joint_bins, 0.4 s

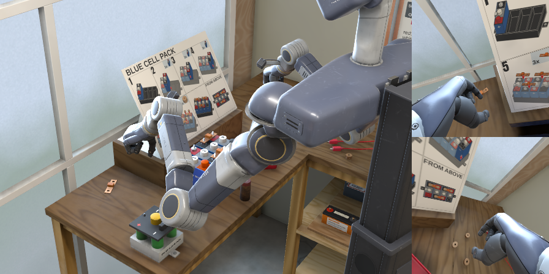R joints 25 44 -25 79 7 -83 18, 624 -295 173, 0 0 -100, 96 -29 1, 16, tips 15 25 124, 16 69 125, 7 43 74, -10 40 66, -21 39 60. L joints 41 43 -56 89 15 -80 57, 596 243 151, 12 -20 -97, -84 -54 1, 17, tips 15 -25 124, 15 -69 126, 7 -44 74, -10 -40 66, -21 -39 59. Torso joints 632. Base. Camera -666 954 1085, 68 -51 -52, -60 -80 1

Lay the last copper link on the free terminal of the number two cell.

128 128 128 128 128 128 128 43 128 128 128 128 128 128 128 128 128 128 128 128 128 128 128 118 139 149 56 137 187 127 45 128 128 128 128 128 128 128 128 128 128 128 128 128 128 128 128 128 128 128
